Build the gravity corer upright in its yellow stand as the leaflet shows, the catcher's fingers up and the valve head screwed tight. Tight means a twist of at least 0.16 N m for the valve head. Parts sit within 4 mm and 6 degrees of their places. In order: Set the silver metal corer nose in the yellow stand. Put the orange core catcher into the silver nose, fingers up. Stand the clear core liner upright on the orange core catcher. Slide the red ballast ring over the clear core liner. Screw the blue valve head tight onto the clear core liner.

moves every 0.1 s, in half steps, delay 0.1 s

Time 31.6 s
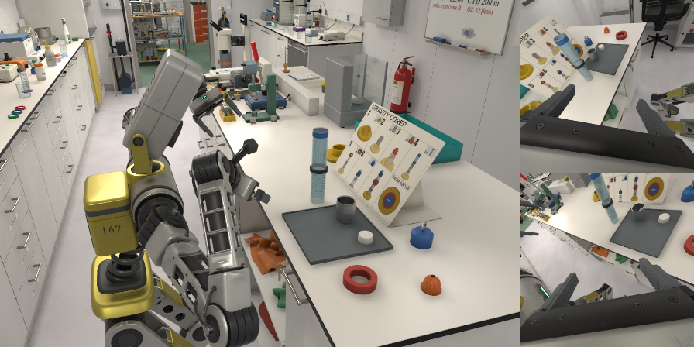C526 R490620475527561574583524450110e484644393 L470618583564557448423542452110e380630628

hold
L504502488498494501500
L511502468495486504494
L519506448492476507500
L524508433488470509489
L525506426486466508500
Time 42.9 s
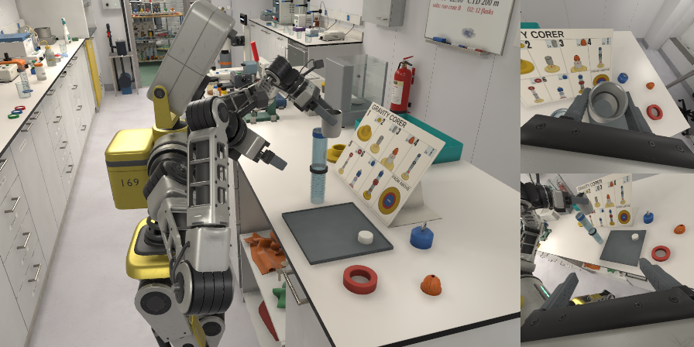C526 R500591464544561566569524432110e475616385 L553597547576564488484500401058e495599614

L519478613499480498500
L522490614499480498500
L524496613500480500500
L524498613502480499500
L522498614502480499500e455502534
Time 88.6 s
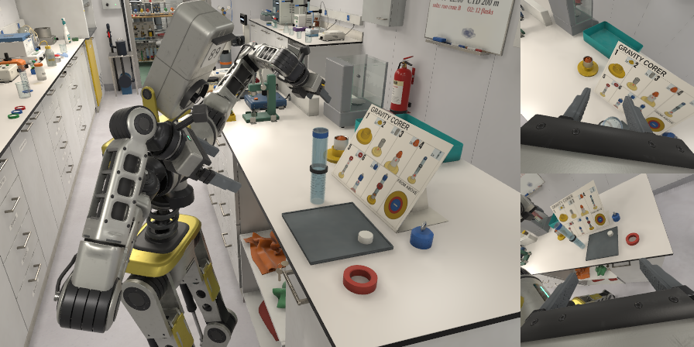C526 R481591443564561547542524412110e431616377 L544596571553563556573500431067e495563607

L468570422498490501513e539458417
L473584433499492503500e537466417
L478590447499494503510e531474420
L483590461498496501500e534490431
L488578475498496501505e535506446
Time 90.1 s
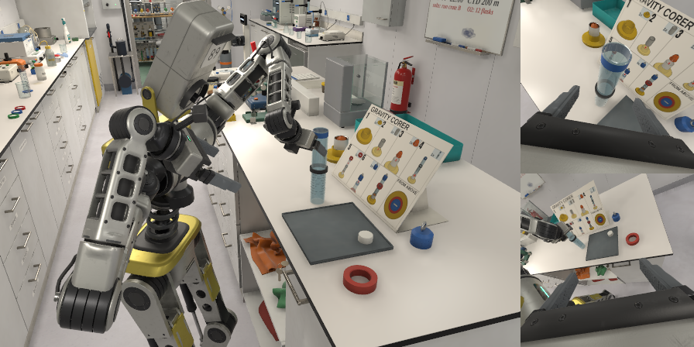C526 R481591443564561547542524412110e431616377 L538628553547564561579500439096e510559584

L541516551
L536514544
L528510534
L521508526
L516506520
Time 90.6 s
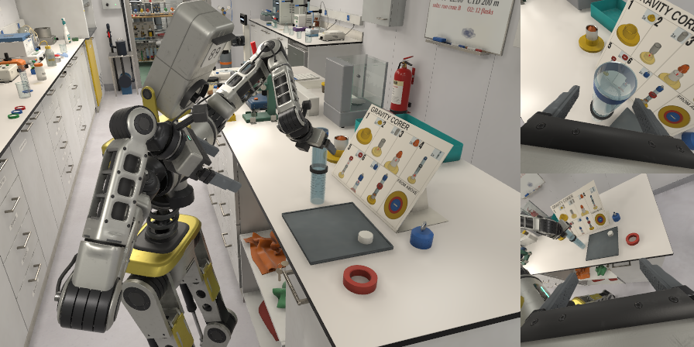C526 R481591443564561547542524412110e431616377 L547632564547564561579500439096e508565594

L511504511
hold
L500500500
hold
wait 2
L500502500500500500460e499494496
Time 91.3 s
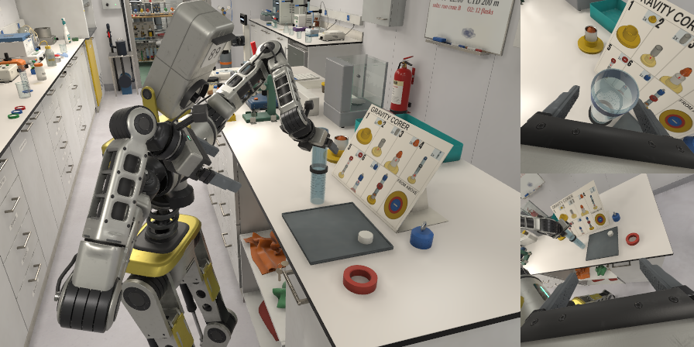C526 R481591443564561547542524412110e431616377 L548632566547564561579500439096e508565596

L500502500500500500460
L497502499500500500460
L498500501500500500460
L500500500500500500490
L500500500500500500490
L500496500500500500490
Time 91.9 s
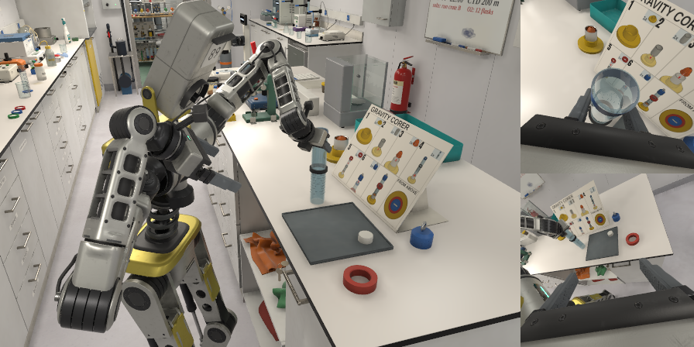C526 R481591443564561547542524412110e431616377 L548633566547564561579500439050e508565595

L500472500
L501442504
L508428527500502500500
L518428553500506500500e456528577
L526448580500508500500e460574599
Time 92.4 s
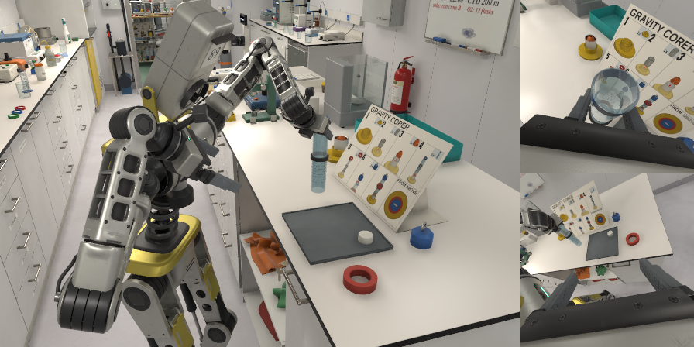C526 R481591443564561547542524412110e431616377 L549619571548564560578500437050e500565604

L533468597499510498500e459604601
L535478602501512497500e453614591
L533476603502512499500e454610569
L533476603502510499500e453598552
L533476603502510499500
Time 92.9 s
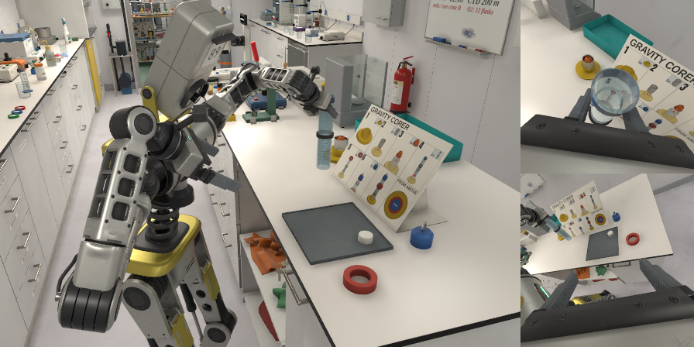C526 R481591443564561547542524412110e431616377 L558612598554565554571500430050e488593626

L535476602502510499500
L534476600501512497500
L538476599501512497500
L541478598502510499500
L551482594500508500500
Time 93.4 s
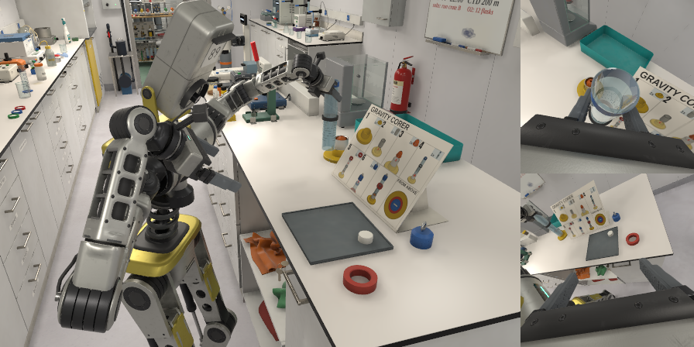C526 R481591443564561547542524412110e431616377 L567606625558564549564500423050e480605630

L559486589500508500500
L559490582
L554496576501504497500
L545504567
L535508559
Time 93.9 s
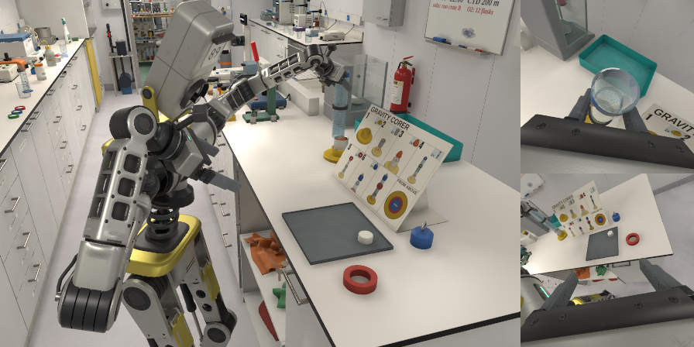C526 R481591443564561547542524412110e431616377 L579605646560565546561500421050e482603629

L528508545
L520506531
L510502515
hold
hold
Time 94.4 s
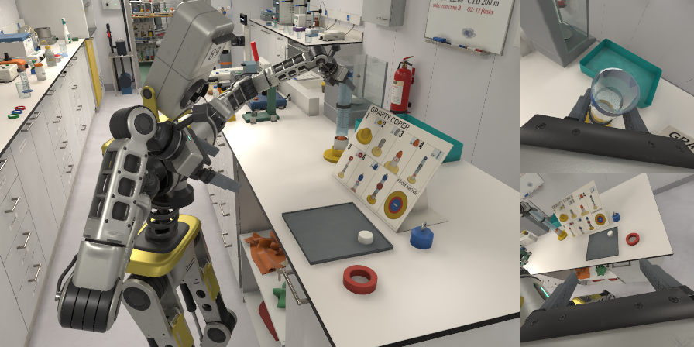C526 R481591443564561547542524412110e431616377 L584607656561564547561500421050e484600628

L501498497
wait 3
L500500500
L498504501
L498510501
L500512500
L500510500
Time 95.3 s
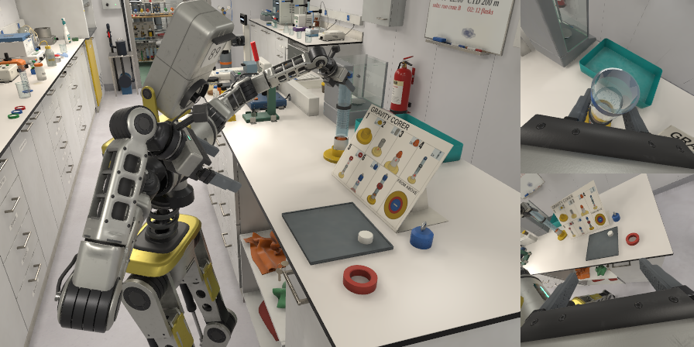C526 R481591443564561547542524412110e431616377 L584609656561564547561500421050e483601629

L500508500
L500510500
L500510500
L498510501
L498510501
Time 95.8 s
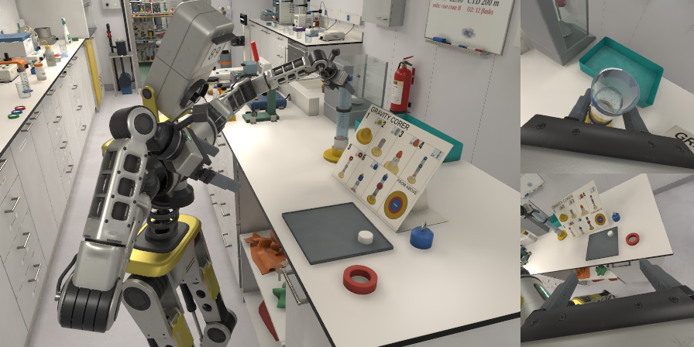C526 R481591443564561547542524412110e431616377 L584612656561564547561500421050e483602629

L500510500
L502510499
L499510498
L499508498
L500508500
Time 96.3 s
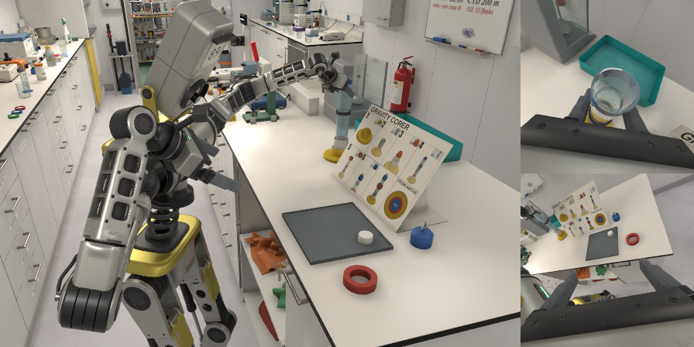C526 R481591443564561547542524412110e431616377 L584615656561564547561500421050e482603629

L500510500
L500510500
L500510500
L500510500
L500510500
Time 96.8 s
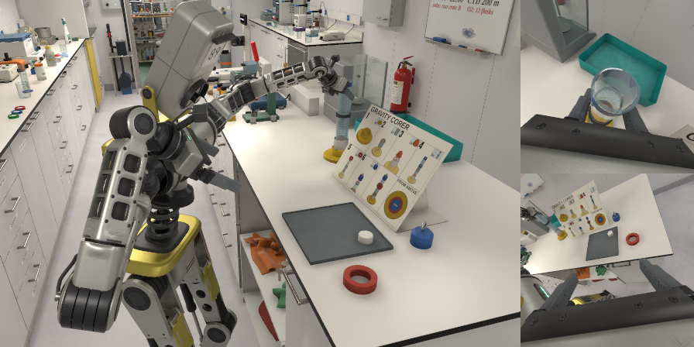C526 R481591443564561547542524412110e431616377 L584618656561564547561500421050e482604629

L500508500
hold
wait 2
L501500502500500500500
hold
hold
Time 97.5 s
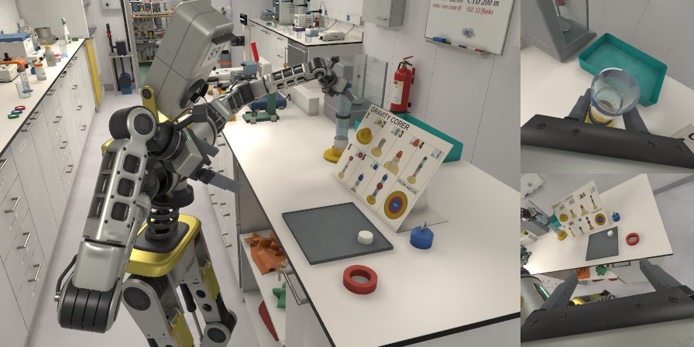C526 R481591443564561547542524412110e431616377 L584618656561564547561500421050e481604629

hold
L502502499500500500518
hold
hold
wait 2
L482498487
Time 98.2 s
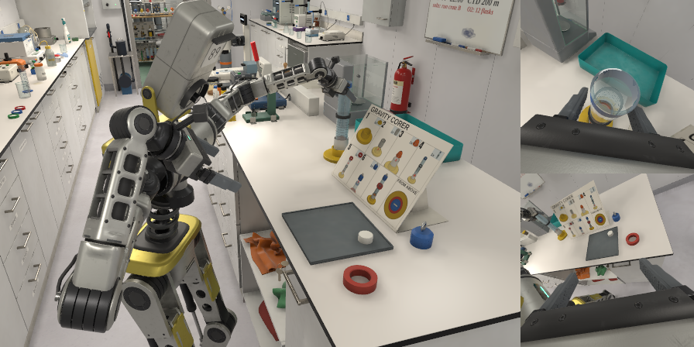C526 R481591443564561547542524412110e431616377 L584618656561564547561500421068e481604629

L459498471
L440496450500502500500
L431496432500504500503
L442504415500510500500
L462518401500516500500
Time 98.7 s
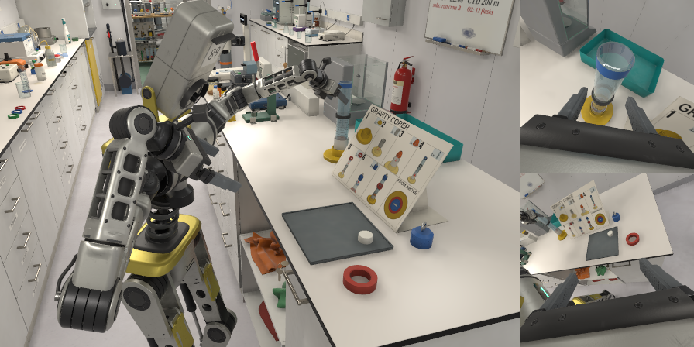C526 R481591443564561547542524412110e431616377 L573617646562564546559500420071e474611631

L480528392500522500500e487518501
L490532388498526501505e494512500
L492534390498526501500e501508497
L492534390500526500503
L492532388499526498500
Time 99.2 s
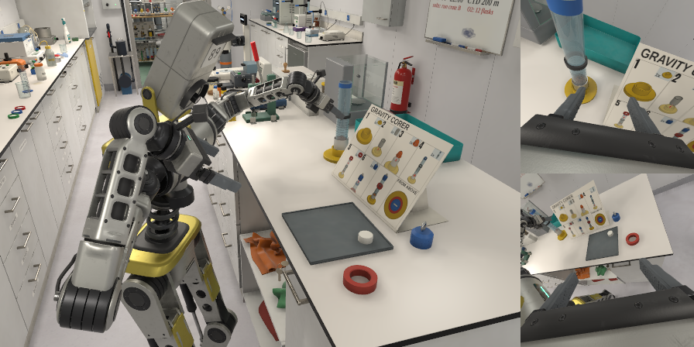C526 R481591443564561547542524412110e432616378 L567625615571563532541500409079e470616632

L492536388500526500503
L492532390500526500500
L490532390497526499503
L490532390497526499500
L490532388500526500500
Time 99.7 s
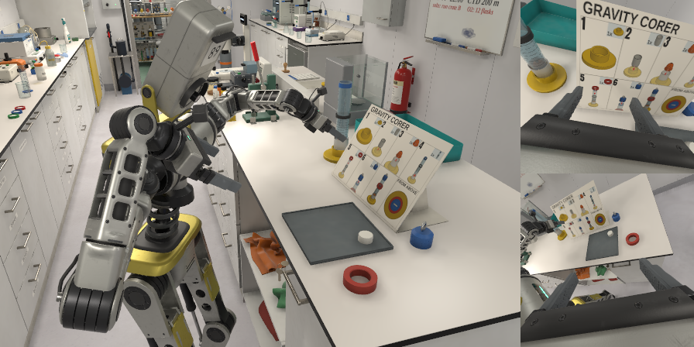C526 R481591443564561547542524412110e432616378 L565633585577562514519499402085e477609631

L490532388500526500500
L490532390499526498505
L488532391499526498500
L488532389499526498503
L490532388500526500500
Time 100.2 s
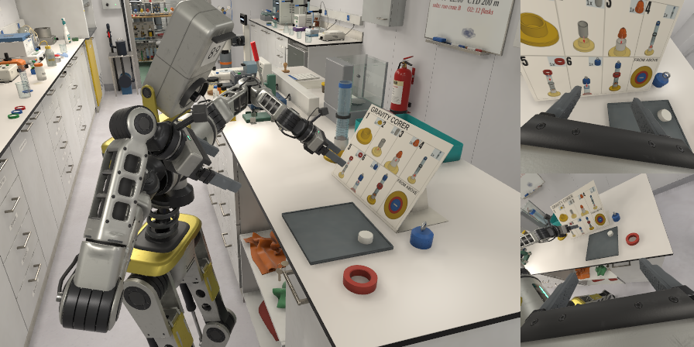C526 R481591443564561547542524412110e432616378 L563642556579561496495499400093e495598623

L490532390500526500503
L488530391499526498500
L486530390497526499503
L488532389499524498500e569494422
L488532391499524498500e562498416
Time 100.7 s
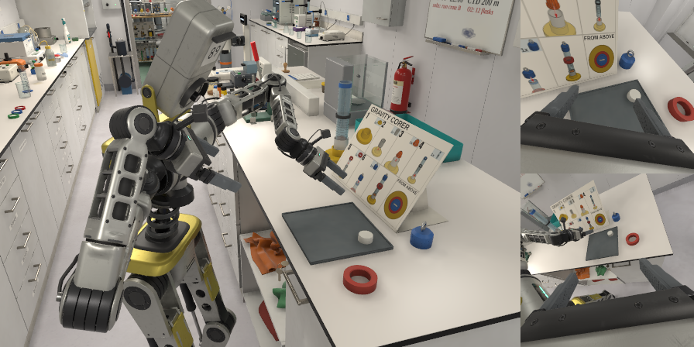C526 R481591443564561547542524412110e432616378 L560650526576561477472499404099e515594604

L488530391500526500500e553504415
L486530390500526500505e547514416
L486532390499526498500e541516416
L487532392499526498503e533518419
L487530392499526498500e527520419
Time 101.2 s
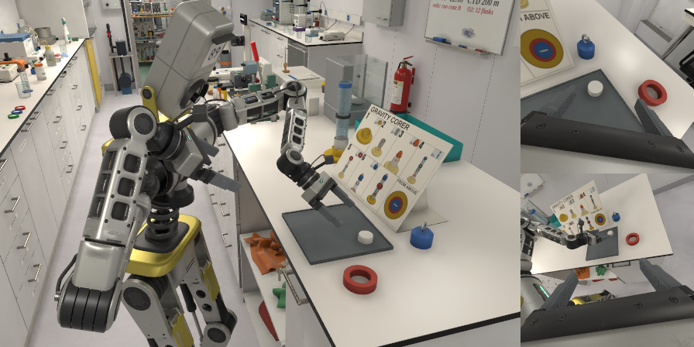C526 R481591443564561547542524412110e431616377 L558659497570560460451500413107e528597582

L487530392499526498500e521520415
L487530398499524498500e515522422
L489526408499522498503e509520434
L493520430500518500500
L497512452500512500500
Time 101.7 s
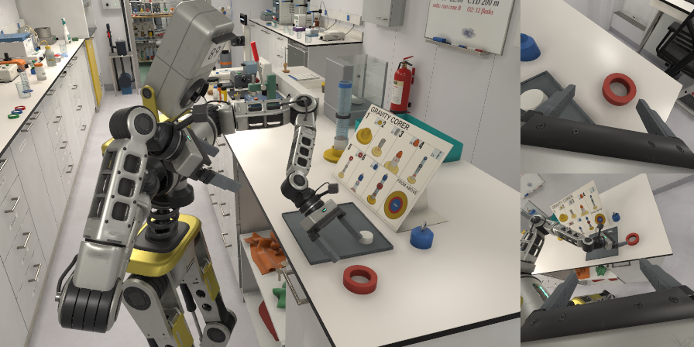C526 R481591443564561547542524412110e431616377 L554667470560559446433500426110e532603562

L499506475500506500500
L498504490
L500500500
hold
hold
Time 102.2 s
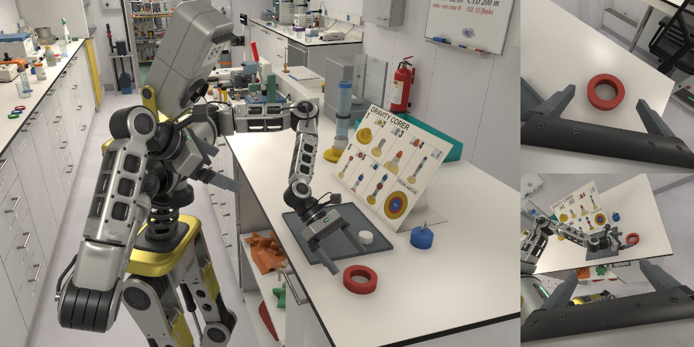C526 R481591443564561547542524412110e431616377 L554668465558559444430500428110e532604560

hold
L513516489
L524532478
L527540475e499524475
L524534478e498518473
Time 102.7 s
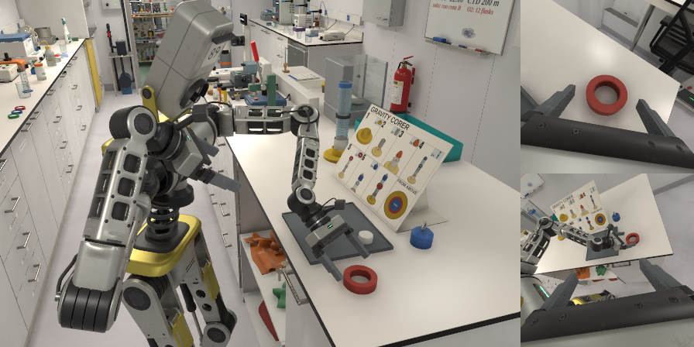C526 R482591443564561547542524412110e431616377 L558674461558559444430500428110e532608556

L519528482
L514520486
L507510491
hold
L500500500
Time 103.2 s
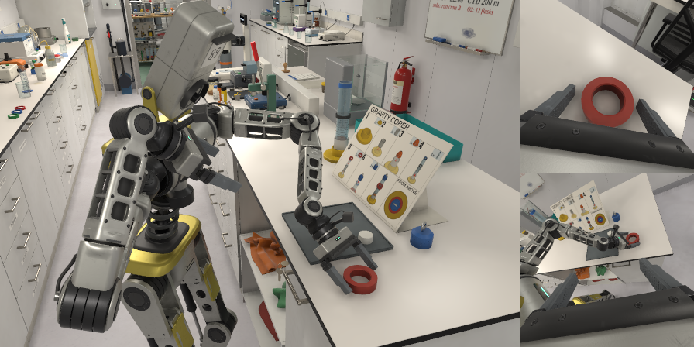C526 R481591443564561547542524412110e431616377 L561678458558559444430500428110e532611552

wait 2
L500500500500500500460
L500500500500500500460
L500500500500500500460
L501500502500500500490
L501484502500500500490
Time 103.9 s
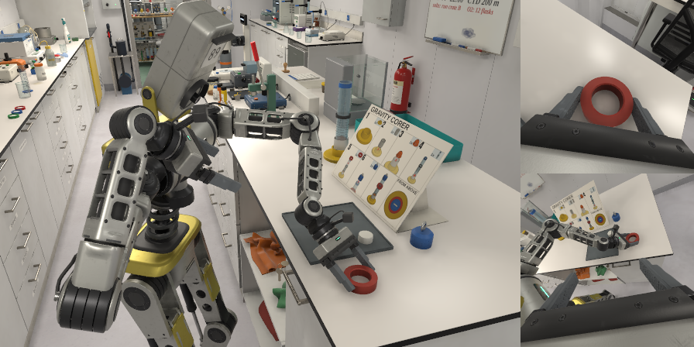C526 R481591443564561547542524412110e431616377 L561678458558559444430500428084e532611552

L502456506500500500490
L506428526499494498500e502448529
L508420561499488498500e501440553
L513432589499484498500e498450578
L516444605499480498500e492462586
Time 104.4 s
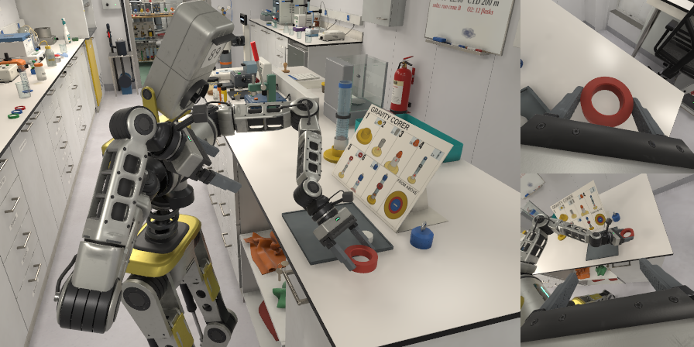C526 R481591443564561547542524412110e431616377 L562665467561559447434500424084e532602559

L517450607499478498500e486466587
L515452608499478498500e480468587
L515452608497480499500e471468588
L516452609498480501500
L517452611500478500500
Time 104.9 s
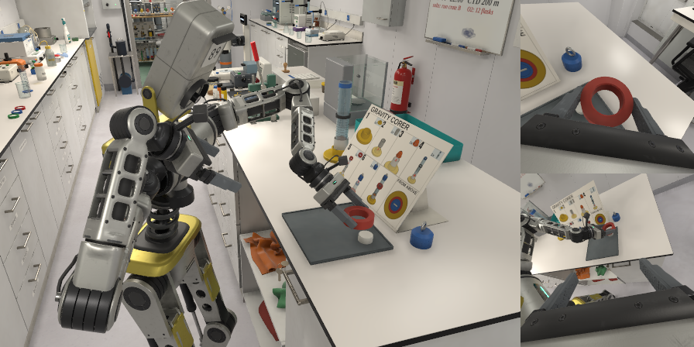C526 R482591443564561547542524412110e431616377 L566652499570559461451500413084e525591587

L518450609501478497500e454482586
L516450609499478498500e446482583
L516450609499478498500
L516450609499478498500
L516452609499480498500
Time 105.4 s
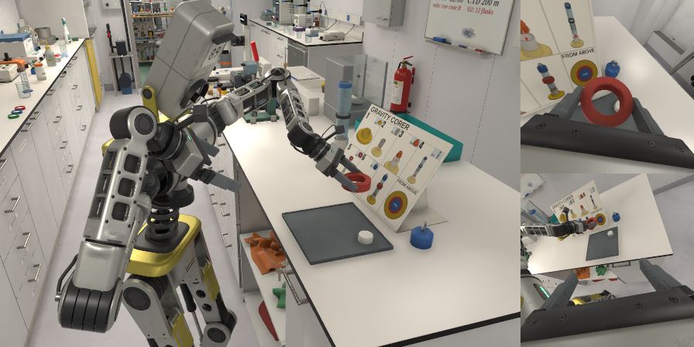C526 R482591443564561547542524412110e431616377 L570640528577559475470500405084e510589609

L516450609499480498500e429512568
L515450612502478499500
L514450610502478499500
L514452610499478498500
L516450609499478498500
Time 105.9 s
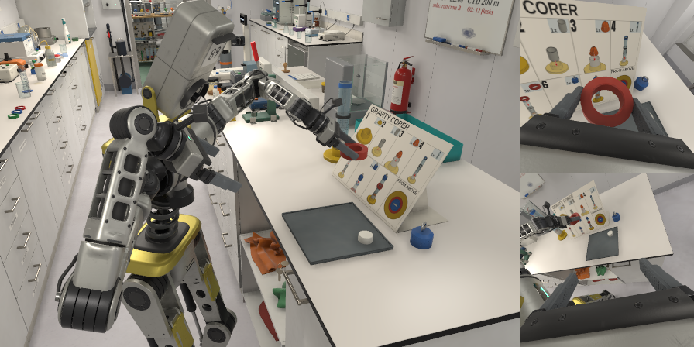C526 R482591443564561547542524412110e431616377 L573628557580559490488500401084e492596624

L514450610501478497500
L514450610501480497500
L514450610499480498500
L514450610499478498500
L513450608501478497500
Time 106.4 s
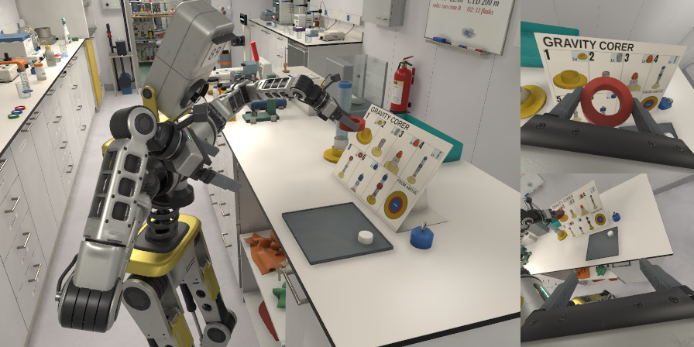C526 R482591443564561547542524412110e431616377 L576616586581559506507500400084e481604630

L511452607502478499500
L511452607500478500500
L511450607499480498500
L511450607501480497500
L511450607501478497500
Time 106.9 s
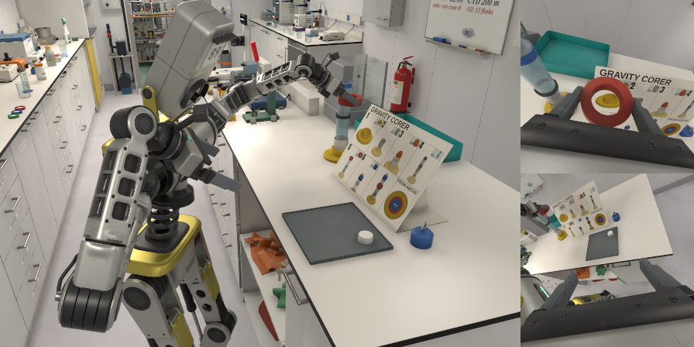C526 R482591443564561547542524412110e431616377 L579604616578559521526500403084e479606630

L513450606501478497500
L512456605502480499500
L510464599502484499500
L511476590501488497500
L509490580501492497500
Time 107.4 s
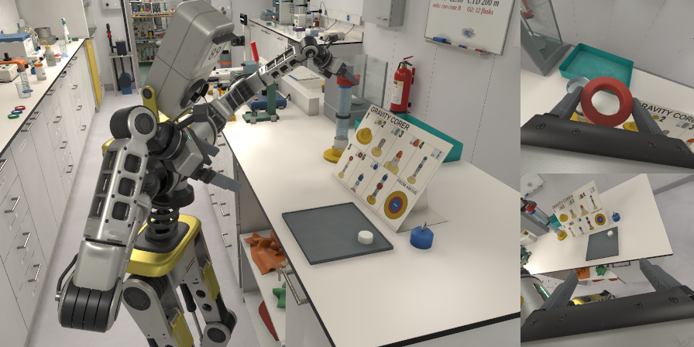C526 R482591443564561547542524412110e431616377 L582595643573559533541500409084e481602629

L507500564
L507504547
L506502526
L502498510
hold
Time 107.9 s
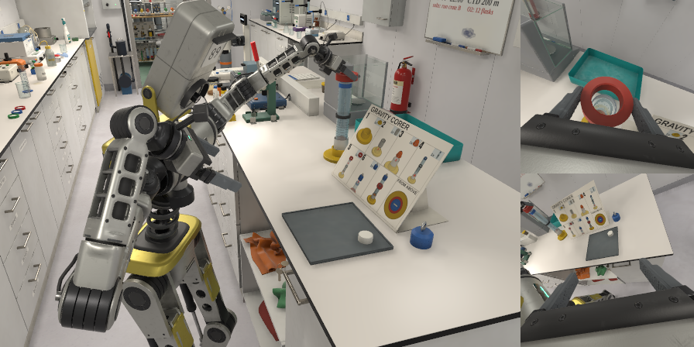C526 R482591443564561547542524412110e431616377 L583596655573559535543500410084e482602629

hold
L499496496
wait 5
L497494499
hold
hold
hold
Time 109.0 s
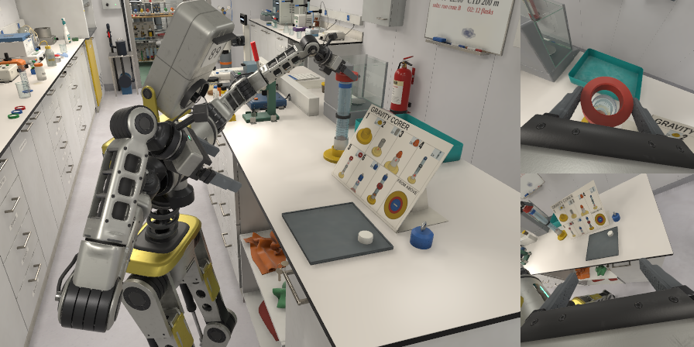C526 R482591443564561547542524412110e431616377 L583596655573559535543500410084e482602629

L497496497
L494496496
L493498498
L496500500
L497504499
L499508498
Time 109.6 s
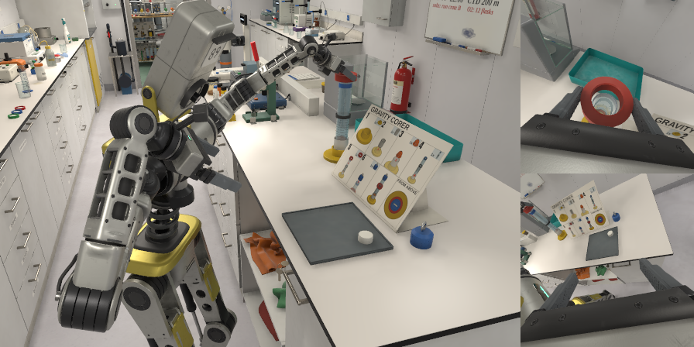C526 R482591443564561547542524412110e431616377 L582597654573559535543500410084e481603630

L497508499
L497506499
L497506499
L499506498
L499506498
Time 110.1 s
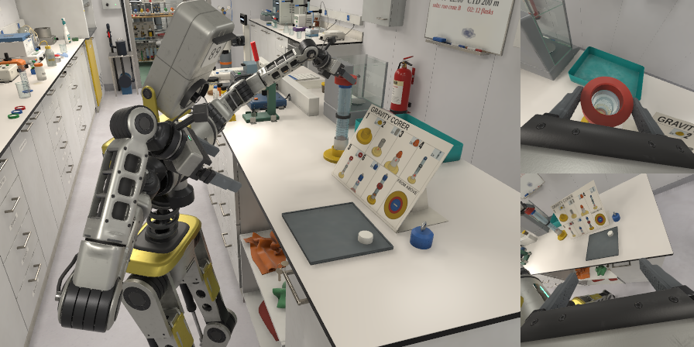C526 R482591443564561547542524412110e431616377 L582600654573559535543500410084e480604630

L499506498
L497504499
hold
hold
hold
L499522498
